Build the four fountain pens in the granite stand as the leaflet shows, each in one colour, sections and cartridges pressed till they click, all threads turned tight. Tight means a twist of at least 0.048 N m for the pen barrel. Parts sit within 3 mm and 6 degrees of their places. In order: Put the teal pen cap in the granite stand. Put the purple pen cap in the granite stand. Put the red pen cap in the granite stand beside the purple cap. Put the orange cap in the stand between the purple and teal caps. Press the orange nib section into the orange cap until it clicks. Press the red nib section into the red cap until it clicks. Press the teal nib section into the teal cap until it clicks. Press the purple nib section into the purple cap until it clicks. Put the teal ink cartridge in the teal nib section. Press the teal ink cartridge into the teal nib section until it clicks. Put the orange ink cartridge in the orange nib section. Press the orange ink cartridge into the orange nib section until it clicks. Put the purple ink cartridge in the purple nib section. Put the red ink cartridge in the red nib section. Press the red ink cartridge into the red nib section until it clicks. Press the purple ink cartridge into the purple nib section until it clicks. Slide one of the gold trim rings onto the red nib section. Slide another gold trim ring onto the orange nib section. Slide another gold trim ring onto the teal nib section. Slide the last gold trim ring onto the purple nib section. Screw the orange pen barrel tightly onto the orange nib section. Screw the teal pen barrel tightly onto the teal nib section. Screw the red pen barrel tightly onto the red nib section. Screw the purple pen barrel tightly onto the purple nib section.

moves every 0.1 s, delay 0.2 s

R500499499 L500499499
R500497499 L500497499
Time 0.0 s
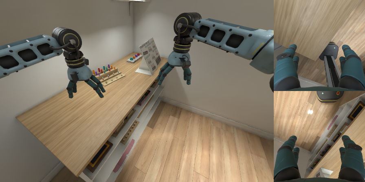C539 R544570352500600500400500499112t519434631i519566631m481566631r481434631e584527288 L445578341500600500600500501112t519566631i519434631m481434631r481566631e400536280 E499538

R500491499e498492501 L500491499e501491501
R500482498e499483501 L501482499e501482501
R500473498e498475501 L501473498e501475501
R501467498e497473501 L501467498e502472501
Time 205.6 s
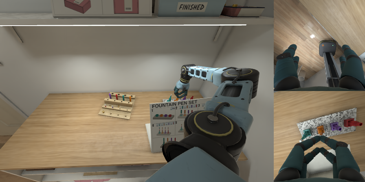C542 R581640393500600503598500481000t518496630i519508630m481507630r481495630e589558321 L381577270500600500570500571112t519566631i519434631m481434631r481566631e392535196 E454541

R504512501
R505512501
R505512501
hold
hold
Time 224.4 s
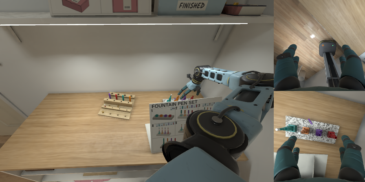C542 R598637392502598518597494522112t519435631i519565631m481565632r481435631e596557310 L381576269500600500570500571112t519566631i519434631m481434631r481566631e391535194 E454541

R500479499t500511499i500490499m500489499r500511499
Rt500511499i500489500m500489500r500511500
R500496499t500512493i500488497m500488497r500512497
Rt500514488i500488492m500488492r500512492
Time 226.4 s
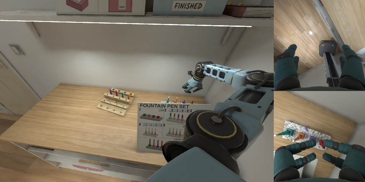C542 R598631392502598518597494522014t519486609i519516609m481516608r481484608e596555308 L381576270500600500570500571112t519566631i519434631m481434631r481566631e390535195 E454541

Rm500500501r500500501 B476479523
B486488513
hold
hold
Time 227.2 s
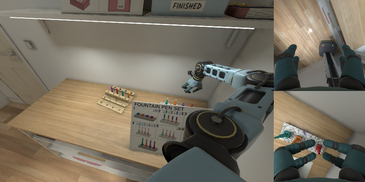C542 R598630392502598518597494522015t519484609i519516609m481515609r481484609e598555308 L381576269500600500570500571112t519566631i519434631m481434631r481566631e392535194 E454541

hold
hold
hold
hold
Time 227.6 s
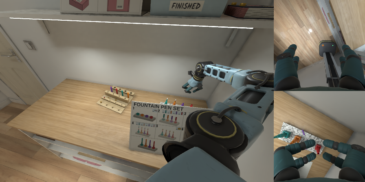C542 R598631392502598518597494522015t519484609i519516609m481515609r481484609e597555308 L381576269500600500570500571112t519566631i519434631m481434631r481566631e391535195 E454541

hold
hold
R493500500500500501500
R483504503500501501500
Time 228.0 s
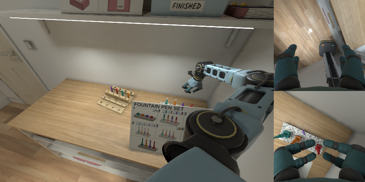C542 R598631392502598518597494522015t519484609i519516609m481515609r481484609e597555308 L381576269500600500570500571112t519566631i519434631m481434631r481566631e391535194 E454541

R469515506499501502500
R460527509498502503500
R456535510498502504500
R459538509499502504500
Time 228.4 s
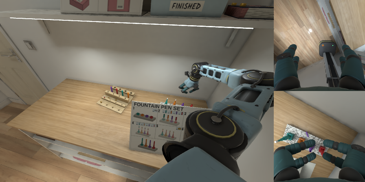C542 R589635394500599517598496521015t519484609i519516609m481515609r481484609e594556312 L381576269500600500570500571112t519566631i519434631m481434631r481566631e391535195 E454541

R471536505
R484533501500501501500
R494530499
R498529499
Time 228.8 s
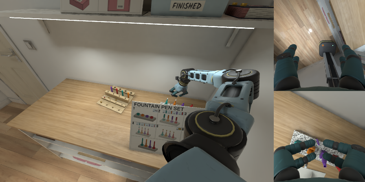C542 R578648397497599515598500519015t519484609i519516609m481515609r481484609e588559320 L381576269500600500570500571112t519566631i519434631m481434631r481566631e391535194 E454541

R500528499
R500526499
R500517499
hold
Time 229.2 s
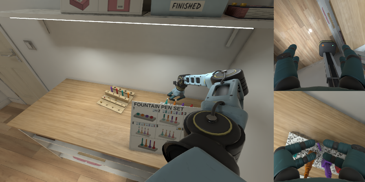C542 R578659397497599515598500519015t519484609i519516609m481515609r481484609e583562324 L381576269500600500570500571112t519566631i519434631m481434631r481566631e391535194 E454541

hold
R501499498
hold
hold
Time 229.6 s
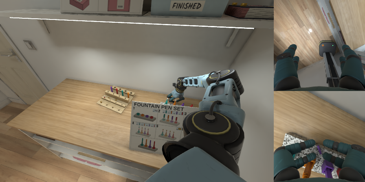C542 R578661397497599515598500519015t519484609i519516609m481515609r481484609e582563325 L381576269500600500570500571112t519566631i519434631m481434631r481566631e391535194 E454541

R500504499
R500508498
R500512498
R499512498
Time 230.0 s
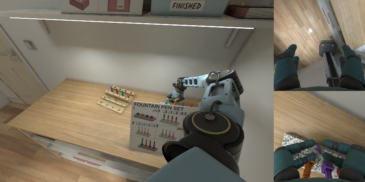C542 R578662397497599515598500519015t519484609i519516609m481515609r481484609e582564326 L381576269500600500570500571112t519566631i519434631m481434631r481566631e391535194 E454541

R499511499
R500508499
R500506499
R501504498
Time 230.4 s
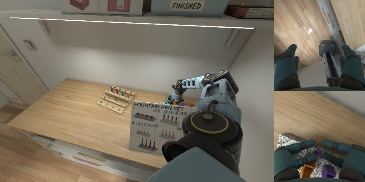C542 R578667397497599515598500519015t519484609i519516609m481515609r481484609e579565327 L381576269500600500570500571112t519566631i519434631m481434631r481566631e391535194 E454541

hold
hold
hold
hold
hold
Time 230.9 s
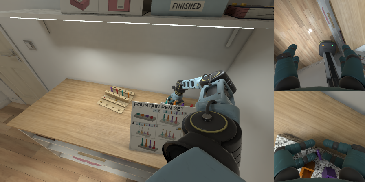C542 R578668397497599515598500519015t519484609i519516609m481515609r481484609e579566328 L381576269500600500570500571112t519566631i519434631m481434631r481566631e391535194 E454541

Rm500501500
hold
Rt500505500i500495500m500495500r500505500
Rm500495500
Rt500505500
R500499499t500505500i500495500m500495500r500505500
Rt500505500i500495500m500495500r500505500
Rt500505500
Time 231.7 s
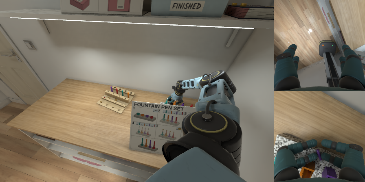C542 R578668397497599515598500519006t519489609i519511609m481511609r481489609e579566328 L381576269500600500570500571112t519566631i519434631m481434631r481566631e391535194 E454541

Rt500504500i500495500m500500501r500500501
Rt500500499i500499499m500499499r500501499
Rt500500498m500498498r500502498
Rt500500498
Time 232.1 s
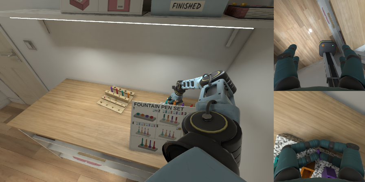C542 R578668397497599515598500519000t519494610i519507609m481509609r481491609e579566328 L381576269500600500570500571112t519566631i519434631m481434631r481566631e391535194 E454541

Rt500502499i500498498m500497498r500503498
Rt500503499i500496498m500495498r500505498
hold
Rt500501500i500498500m500498500r500502500
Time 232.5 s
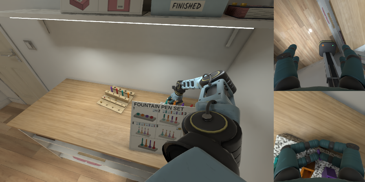C542 R578668397497599515598500519000t519494608i519507608m481508608r481492608e579566328 L381576269500600500570500571112t519566631i519434631m481434631r481566631e391535194 E454541

R500499499m500498499r500502499
R500496499
R500492499i500498499
R500489499
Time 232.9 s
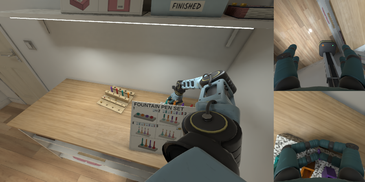C542 R578668397497599515598500519000t519494609i519507609m481507608r481493609e579566328 L381576269500600500570500571112t519566631i519434631m481434631r481566631e391535195 E454541

R500488498
R500487498
R499488499
R500491499
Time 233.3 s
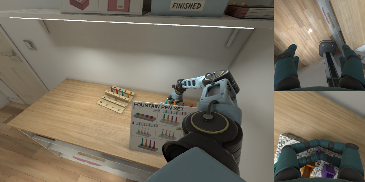C542 R578664397497599515598500519000t519494609i519507609m481507608r481493609e581564326 L381576269500600500570500571112t519566631i519434631m481434631r481566631e391535194 E454541

hold
hold
hold
R500485499i500499499r500502499
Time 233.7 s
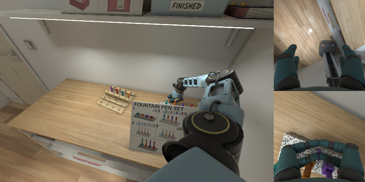C542 R578662397497599515598500519000t519494609i519507609m481507608r481493609e582563325 L381576269500600500570500571112t519566631i519434631m481434631r481566631e391535194 E454541

R500470499
R500455499
R500448498
R500448498
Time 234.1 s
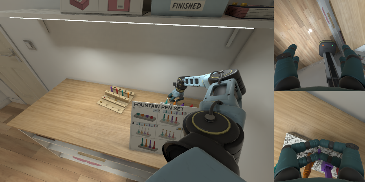C542 R578656397497599516598500519000t519494609i519507609m481507608r481493609e586560322 L381576269500600500570500571112t519566631i519434631m481434631r481566631e391535194 E454541

R500454499
R500470499
R500485499
Ri500498499
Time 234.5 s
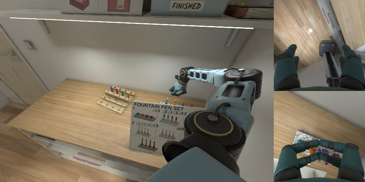C542 R578639397497599516598500519000t519494609i519507609m481507608r481493609e591557317 L381576269500600500570500571112t519566631i519434631m481434631r481566631e391535195 E454541

hold
hold
hold
B504503498
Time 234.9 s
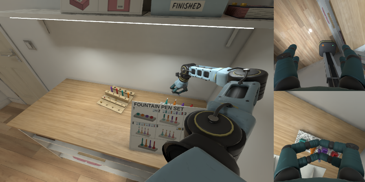C542 R578637397497599515598500519000t519494609i519507609m481507608r481493609e591557317 L381576269500600500570500571112t519566631i519434631m481434631r481566631e391535194 E454541

B512509496
B521516492
B530522489
B537528487
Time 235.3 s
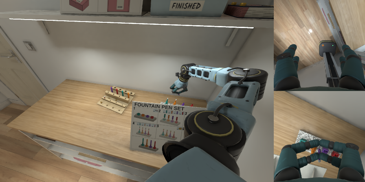C542 R576638397497599516598500519000t519494609i519507609m481507608r481493609e589557317 L380575269500600500570500571112t519566631i519434631m481434631r481566631e389535195 E454541

B543532485
B548535483
B552538481
B554540481
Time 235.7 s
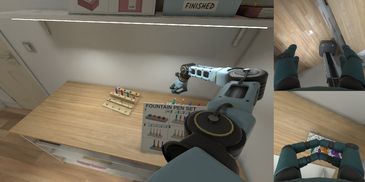C542 R577637397497599516598500519000t519494609i519507609m481507608r481493609e591557317 L381576269500600500570500571112t519566631i519434631m481434631r481566631e391535195 E454541

B555540480
B554540481
B552538481
B548535483
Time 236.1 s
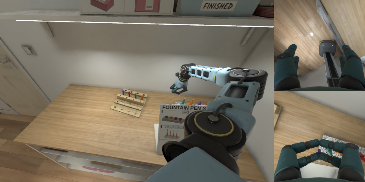C542 R578637397497599515598500519000t519494609i519507609m481507608r481493609e594557317 L381576269500600500570500571112t519566631i519434631m481434631r481566631e395535193 E454541

B543531484
B536527487
B529522489
Ri500499499 B521516492
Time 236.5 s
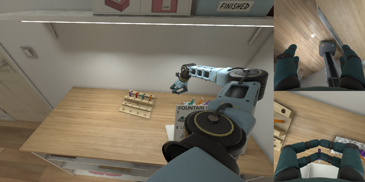C542 R578637397497599515598500519000t519494609i519507609m481507608r481493609e592557316 L382576269500600500570500571112t519566631i519434631m481434631r481566631e392534194 E454541

B513510495
hold
hold
hold
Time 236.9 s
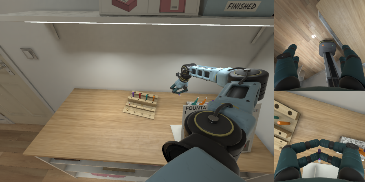C542 R578637397497599516598500519000t519494609i519507609m481507608r481493609e593557316 L382576269500600500570500571112t519566631i519434631m481434631r481566631e392534194 E454541

hold
hold
Ri500498499
hold
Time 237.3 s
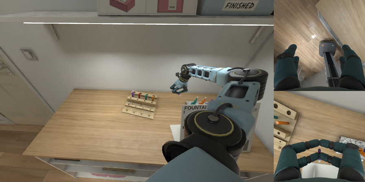C542 R577638397497599515598500519000t519494609i519507609m481507608r481493609e590557317 L381576269500600500570500571112t519566631i519434631m481434631r481566631e391535194 E454541

hold
hold
hold
hold
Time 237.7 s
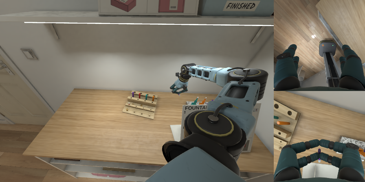C542 R578637397497599515598500519000t519494609i519507609m481507608r481493609e591557317 L381576269500600500570500571112t519566631i519434631m481434631r481566631e391535194 E454541

hold
R492495493500506500500
R484493485500513500500
R471500474500523500500
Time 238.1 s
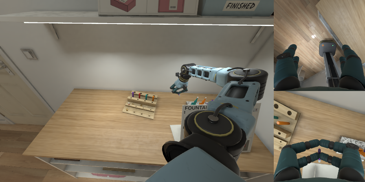C542 R576637396498599516599500516000t519494609i519507609m481507608r481493609e591557316 L381576269500600500570500571112t519566631i519434631m481434631r481566631e391535194 E454541

R460511464500531500500
R452519458500536500500
R449522456500538501500
R448522455500539501500
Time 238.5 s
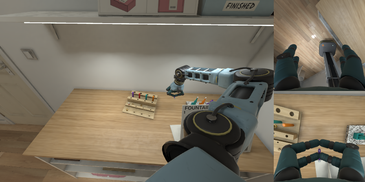C542 R565640386503599516599499485000t519494609i519507609m481507608r481493609e593555314 L381576269500600500570500571112t519566631i519434631m481434631r481566631e391535195 E454541

R448523454500540501500
R449523453499540501500
R448523453499540501500
R448522452499539500500
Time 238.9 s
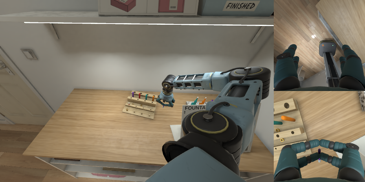C542 R547648371509599513582500442000t519494609i519507609m481507608r481493609e590556318 L381576269500600500570500571112t519566631i519434631m481434631r481566631e391535195 E454541

R447522452500539500500
R447522452500539500500
R447523453500539501500
R454527458500534501500e462522523
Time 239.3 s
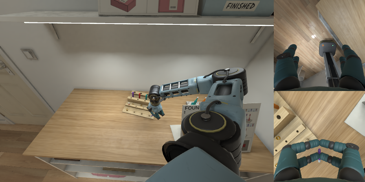C542 R529656355514599508547500412000t519494609i519507609m481507608r481493609e582562326 L381576269500600500570500571112t519566631i519434631m481434631r481566631e391535195 E454541

R463530466500527501500
R477531480500517500500
R490529490
R498520496
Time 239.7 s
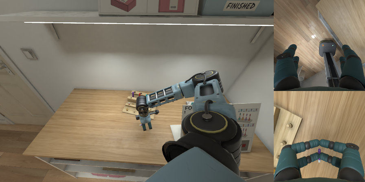C542 R515667342516599502513500401000t519494609i519507609m481507608r481493609e570569333 L382576269500600500570500571112t519566631i519434631m481434631r481566631e392534194 E454541

R501510498
hold
hold
hold
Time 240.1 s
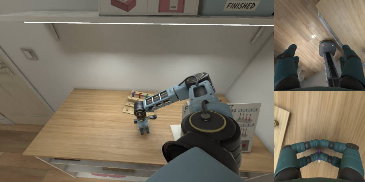C542 R514671342516599502512500401000t519494609i519507609m481507608r481493609e567572334 L382576269500600500570500571112t519566631i519434631m481434631r481566631e391534194 E454541

hold
hold
R500500500
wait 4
R501501499
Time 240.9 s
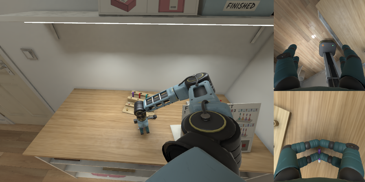C542 R514672342516599502512500401000t519494609i519507609m481507608r481493609e567572334 L382576269500600500570500571112t519566631i519434631m481434631r481566631e391534194 E454541

R501502499
R501504499
R500504499
hold
hold
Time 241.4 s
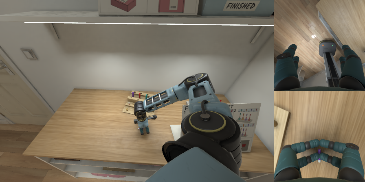C542 R514673342516599502512500401000t519494609i519507609m481507608r481493609e566572334 L382576269500600500570500571112t519566631i519434631m481434631r481566631e391534194 E454541

hold
Rt500500499i500500499m500499499r500501499
Rt500495500i500504500m500503500r500497500
Rt500491500i500508500m500508500r500492500
Rt500491501i500509501m500509501r500491501
hold
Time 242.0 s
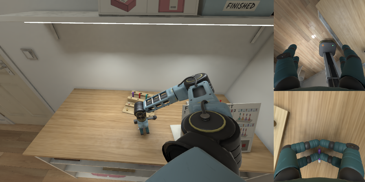C542 R514673342516599502512500401001t519492609i519509608m481508608r481492608e566573334 L382576269500600500570500571112t519566631i519434631m481434631r481566631e391534194 E454541

Rt500497500
Rm500502500
hold
hold
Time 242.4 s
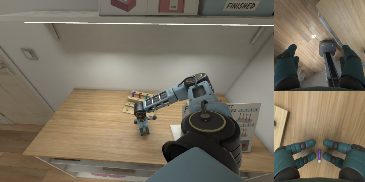C542 R514673342516599502512500401017t519484609i519517609m481516609r481484609e566573334 L382576269500600500570500571112t519566631i519434631m481434631r481566631e391534194 E454541

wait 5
R501487499500499501500i500499500
R500475499500496502500
R498470496499484506500
R496475493497470509500
R495482491495460512500
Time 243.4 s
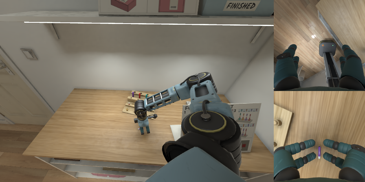C542 R514667342513599502518500402016t519484609i519516609m481516609r481484609e570570332 L382576269500600500570500571112t519566631i519434631m481434631r481566631e392534194 E454541

R496489491493455513500
R496493492491455512500
R497494493490454511500
R498495494489455510500
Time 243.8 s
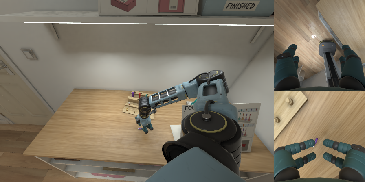C542 R512662339498600498563499423016t519484609i519516609m481516609r481484609e576566329 L382576269500600500570500571112t519566631i519434631m481434631r481566631e391535195 E454541

R499496494487455509500
R500497495486455507500
R500497496485454505500
R500497497485454502500
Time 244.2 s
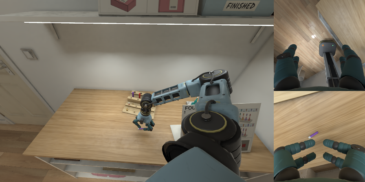C542 R511661337494597478596499473016t519484609i519516609m481516609r481484609e577566329 L381576269500600500570500571112t519566631i519434631m481434631r481566631e391535195 E454541

R500497498485454500500e472509514
R500497499485454498500
R500497501486454496500
R499497502486454494500
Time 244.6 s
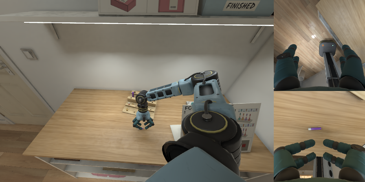C542 R512660336509592463598499521016t519484609i519516609m481516609r481484609e568569333 L382576269500600500570500571112t519566631i519434631m481434631r481566631e391534194 E454541

R499497502487455492500
R498497503489455491500
R497497504490455489500
R496497505492454488500e450508505
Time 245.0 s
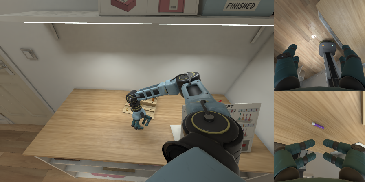C542 R512659337537584461572500569016t519484609i519516609m481516609r481484609e554573337 L382576269500600500570500571112t519566631i519434631m481434631r481566631e392534194 E454541

R495498505494454486500
R494499505496454486500
R494502505498456486500
R494509504499464488500
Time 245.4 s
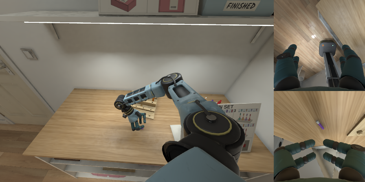C542 R511658340566573482525500597016t519484609i519516609m481516609r481484609e539576339 L382576269500600500570500571112t519566631i519434631m481434631r481566631e392534194 E454541

R495515503500474491500
R498513501500485495500
hold
hold
